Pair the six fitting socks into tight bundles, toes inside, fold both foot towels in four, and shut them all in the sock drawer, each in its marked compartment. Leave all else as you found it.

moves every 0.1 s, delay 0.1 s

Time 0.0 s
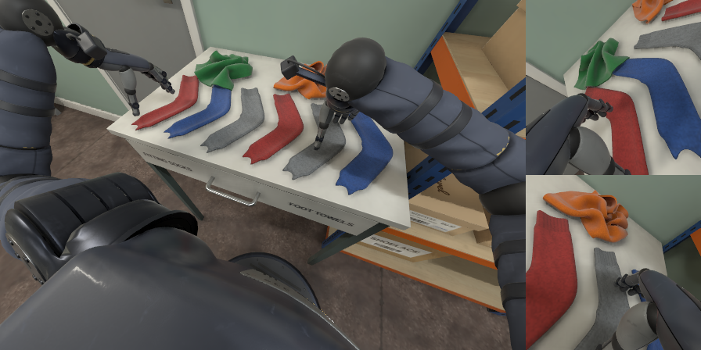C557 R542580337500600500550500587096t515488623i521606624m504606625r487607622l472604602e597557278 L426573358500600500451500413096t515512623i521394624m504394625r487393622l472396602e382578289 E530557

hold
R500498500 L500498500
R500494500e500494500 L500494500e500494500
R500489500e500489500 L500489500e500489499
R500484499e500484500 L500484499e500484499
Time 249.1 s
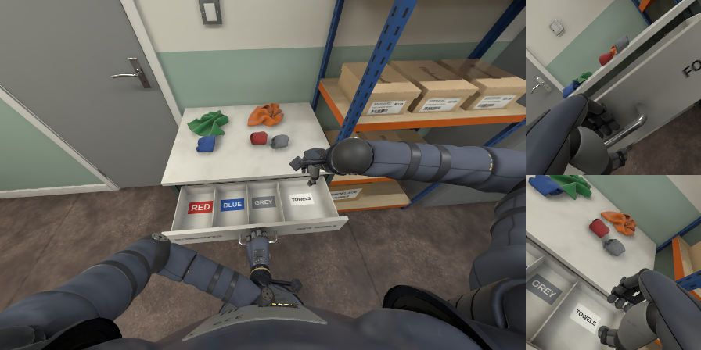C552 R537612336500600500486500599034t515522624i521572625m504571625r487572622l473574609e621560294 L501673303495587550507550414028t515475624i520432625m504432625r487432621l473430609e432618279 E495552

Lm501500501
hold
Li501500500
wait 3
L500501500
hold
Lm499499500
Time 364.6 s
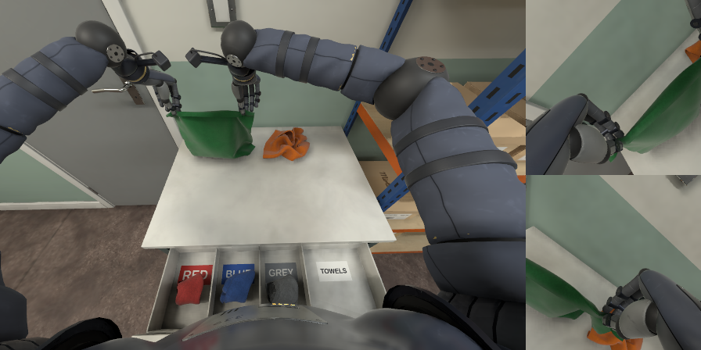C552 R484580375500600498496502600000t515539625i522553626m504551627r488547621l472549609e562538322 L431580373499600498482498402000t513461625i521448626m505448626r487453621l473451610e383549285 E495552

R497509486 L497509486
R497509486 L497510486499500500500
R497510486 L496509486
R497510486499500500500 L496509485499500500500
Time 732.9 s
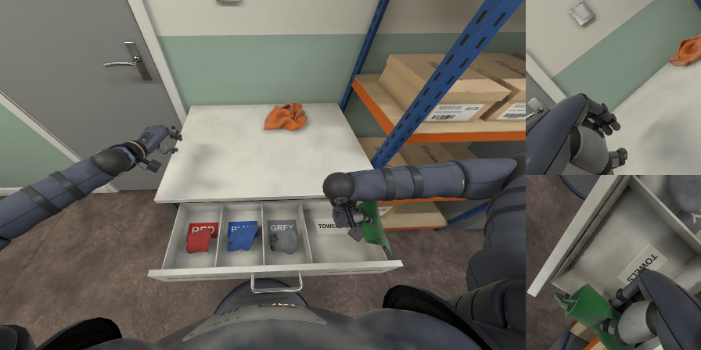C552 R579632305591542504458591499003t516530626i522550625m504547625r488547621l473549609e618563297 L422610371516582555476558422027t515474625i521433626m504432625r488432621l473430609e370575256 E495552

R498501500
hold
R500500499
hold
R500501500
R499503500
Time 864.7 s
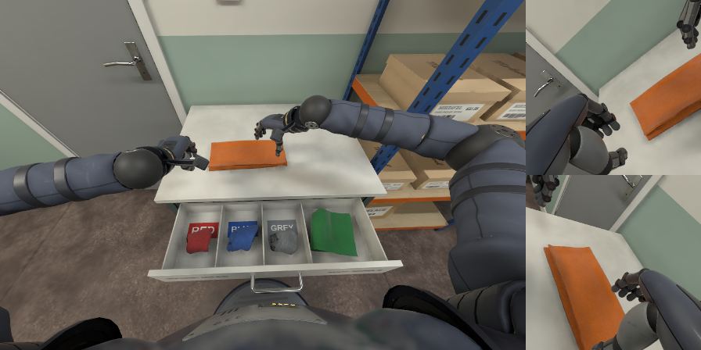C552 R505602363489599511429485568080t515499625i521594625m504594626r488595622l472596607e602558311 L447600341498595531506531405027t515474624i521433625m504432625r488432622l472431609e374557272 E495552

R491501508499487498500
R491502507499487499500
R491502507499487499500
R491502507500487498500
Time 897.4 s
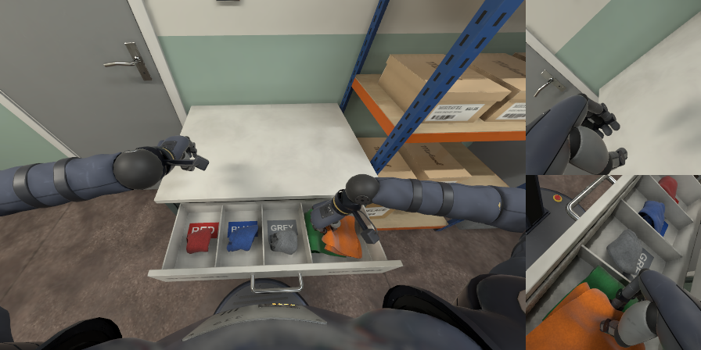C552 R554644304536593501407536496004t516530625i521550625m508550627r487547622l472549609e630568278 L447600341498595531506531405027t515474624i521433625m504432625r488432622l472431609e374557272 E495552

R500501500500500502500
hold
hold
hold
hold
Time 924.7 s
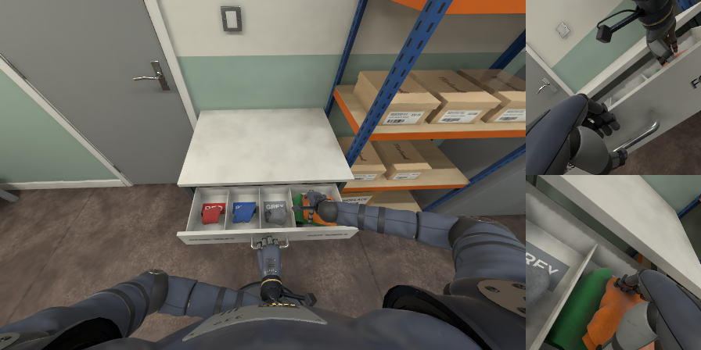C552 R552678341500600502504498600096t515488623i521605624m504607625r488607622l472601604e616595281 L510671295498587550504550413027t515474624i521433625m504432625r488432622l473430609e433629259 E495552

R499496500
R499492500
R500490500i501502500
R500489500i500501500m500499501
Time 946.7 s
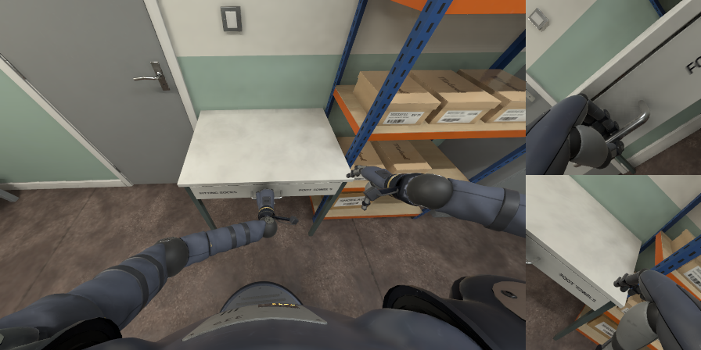C552 R580623330498599511488489599096t515488623i521606624m504606625r488607622l472601604e640551249 L508680356498586551502551414000t514463624i521448624m504450622r488449621l472442609e442621277 E495552

L500499498499499500500t501512500i500487501m500486502r500485501l500492500
L500500498499499500500t501513500i500488501m500486502l500492500
L499500499t500506501i500492501m501491502r500492500l500493500
L499500499500499499500r500496500
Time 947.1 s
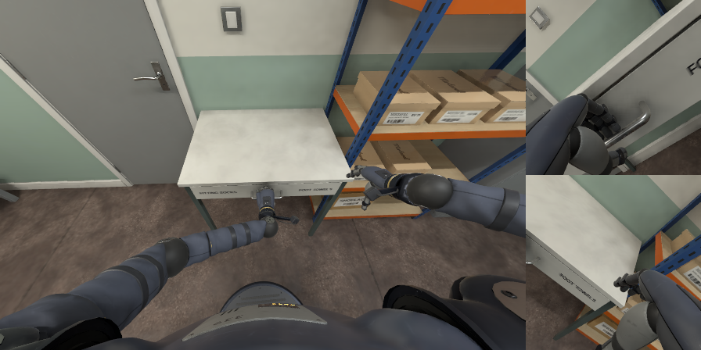C552 R580623330498599511488489599096t515488623i521606624m504606625r488607622l472601604e640551249 L508680356498587550503550414027t515476624i521434625m504435624r488434622l472432609e442621277 E495552

L499499499m500498501
Li500499500m500498501
Lm500498501
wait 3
L500497498
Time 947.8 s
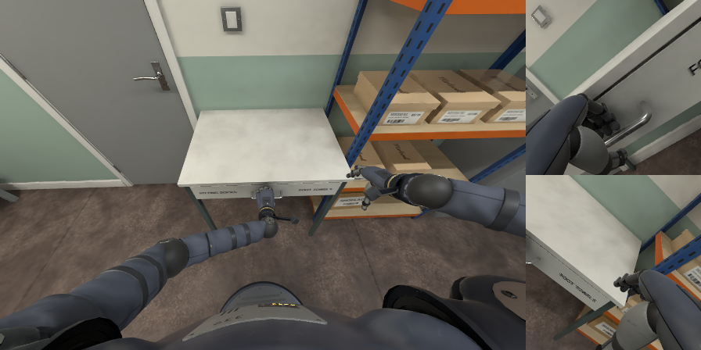C552 R580623330498599511488489599096t515488623i521606624m504606625r488607622l472601604e640551249 L508680355498586550504550414027t515474624i521432625m504433625r488432622l472430609e442621277 E495552

L501494496m500498500
L501492495499500500500m500499500
L500491494m500501500
L500490494
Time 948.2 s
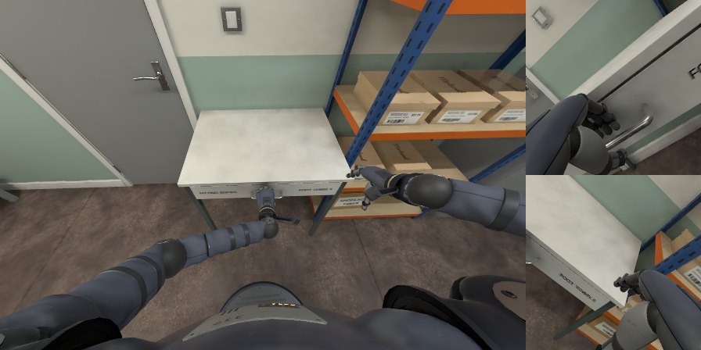C552 R580623330498599511488489599096t515488623i521606624m504606625r488607622l472601604e640551249 L508677353498587549504550413028t515474624i521432625m504431626r488432622l472430609e440621276 E495552

L500490494
L501490494
L501491494
L500492495500501501500
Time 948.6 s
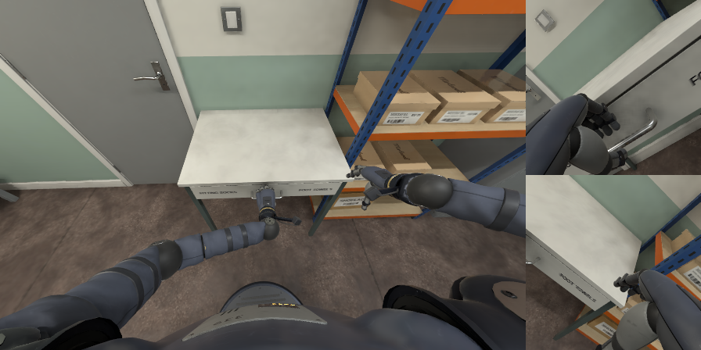C552 R580623330498599511488489599096t515488623i521606624m504606625r488607622l472601604e640551249 L508672351498587549504549413027t515474624i521432625m504432626r488432622l472430609e437622275 E495552

L500493496e496498503
L500495498500500500500
hold
L500500500
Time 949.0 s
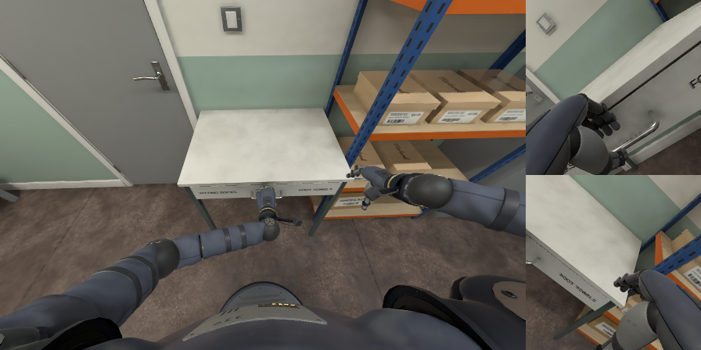C552 R580623330498599511488489599096t515488623i521606624m504606625r488607622l472601604e640551249 L508670350498587549503549413027t515474624i521432625m504432626r488432622l472430609e436621276 E495552

hold
L500499499t500504500i500496500m500496500r500496500l500496500
L497495494499500500500t500512500i500488500m500487500r500488500l500487500
L494491489t500520500i500480500m500484500r500484500l500480499
L492488486498500500500t500524500i500476500m500480500r500479500l500478496
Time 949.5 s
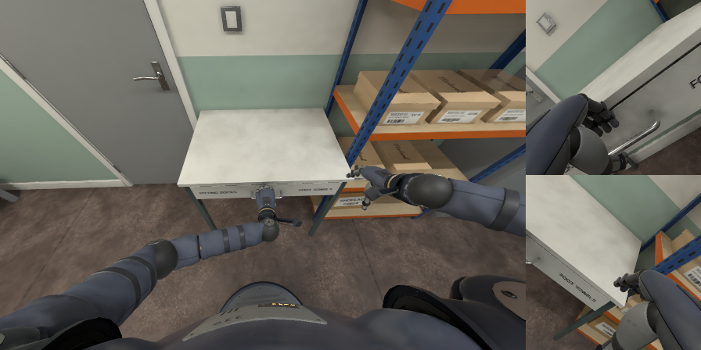C552 R580623330498599511488489599096t515488623i521606624m504606625r488607622l472601604e640551249 L507668347498587549503549413051t515486625i521420625m504421626r488421622l472416610e434621275 E495552

L491487485497500500500t501525499i500475499m500477500r500479500l500481493
L491487485497500500500t501518498m500479499r500479500
L490487485497500500500m500487499l500493496
L488486486497500500500t500503499i500498499e484497498
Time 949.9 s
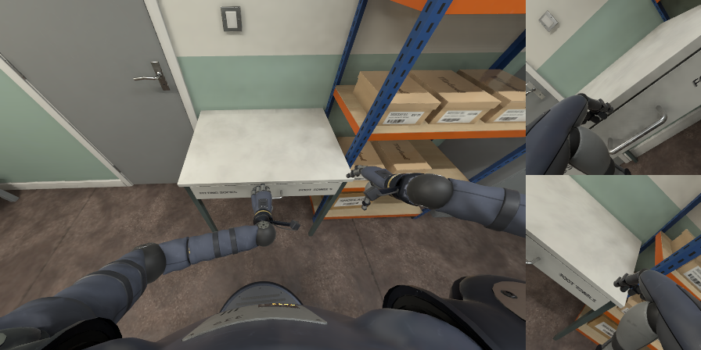C552 R580623330498599511488489599096t515488623i521606624m504606625r488607622l472601604e640551249 L503663340498589545503545411096t515511623i521395624m504395625r488394622l472397603e427621273 E495552

L487485486497500500500l500499500e483496499
L486485487497500500500i500499500e484496497
L485485487497500500500e484496496
L484484487497500500500e483495497
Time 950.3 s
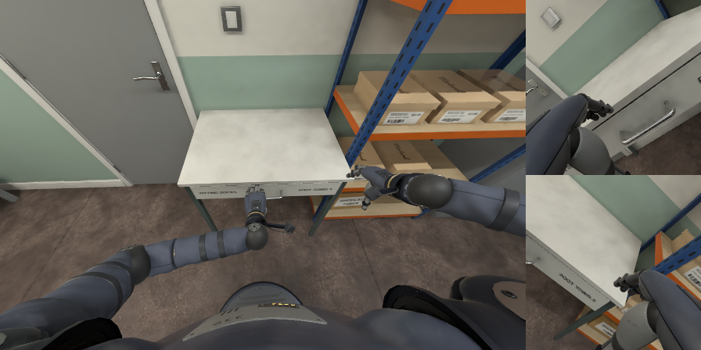C552 R580623330498599511488489599096t515488623i521606624m504606625r488607622l472601604e640551249 L497656334498591541503541409096t515512623i521395624m504394625r488393622l473397603e420620271 E495552

L484484488496500500500
L483485489496500500500
L481486490496499500500
L480486490496499500500
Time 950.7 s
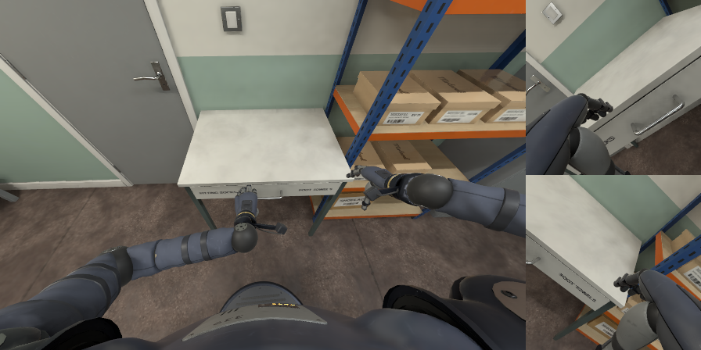C552 R580623330498599511488489599096t515488623i521606624m504606625r488607622l472601604e640551249 L489649329498593536504536407096t515512623i521394624m504394625r488393622l473397603e412617270 E495552

L481486491496500500500
L481486492497500500500e481489498
L480487493497500500500e481488498
L481488494497500500500
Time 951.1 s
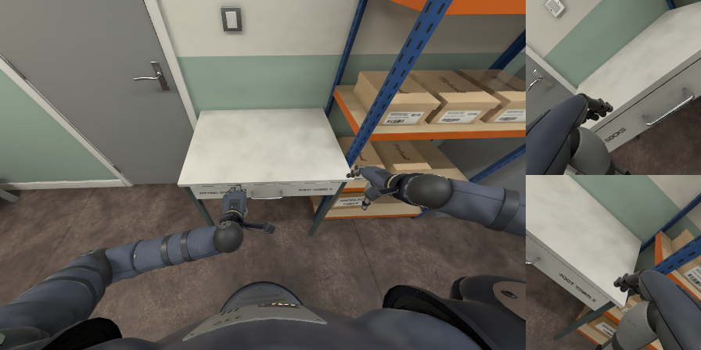C552 R580623330498599511488489599096t515488623i521606624m504606625r488607622l472601604e640551249 L481644325499595531504531405096t515512623i521394624m504394625r488393622l473397603e403613268 E495552

L482489495497500500500
L483489496497500500500
L484491497497500500500
L490494499
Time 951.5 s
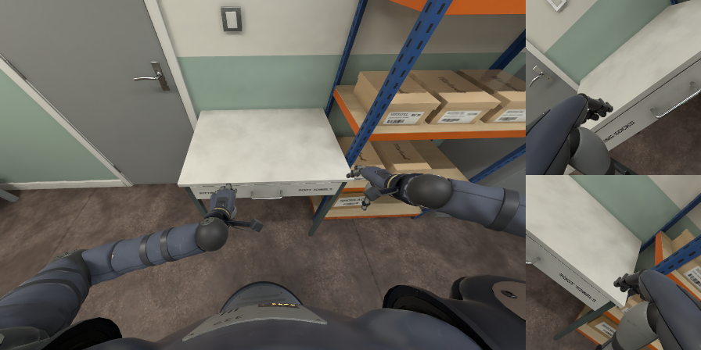C552 R580623330498599511488489599096t515488623i521606624m504606625r488607622l472601604e640551249 L473639323499596526504526404096t515512623i521394624m504394625r488393622l473397603e396609266 E495552

hold
L500500500
hold
hold
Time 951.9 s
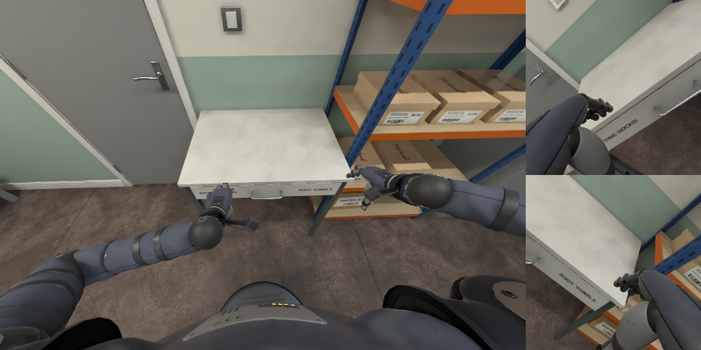C552 R580623330498599511488489599096t515488623i521606624m504606625r488607622l472601604e640551249 L472638323499597526504526404096t515512623i521394624m504394625r488393622l473397603e396609265 E495552

hold
hold
hold
hold
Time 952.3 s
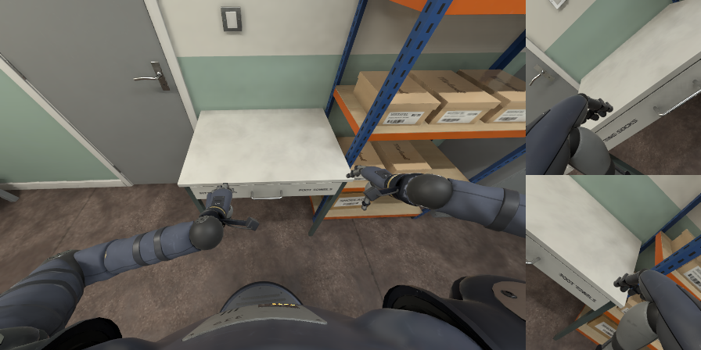C552 R580623330498599511488489599096t515488623i521606624m504606625r488607622l472601604e640551249 L472639323499597526504526404096t515512623i521394624m504394625r488393622l473397603e396609266 E495552

hold
hold
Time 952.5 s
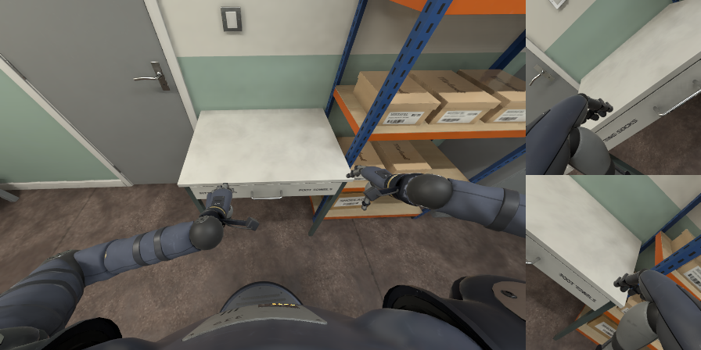C552 R580623330498599511488489599096t515488623i521606624m504606625r488607622l472601604e640551249 L472639323499597526504526404096t515512623i521394624m504394625r488393622l473397603e396609266 E495552

hold
hold
hold
hold
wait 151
done
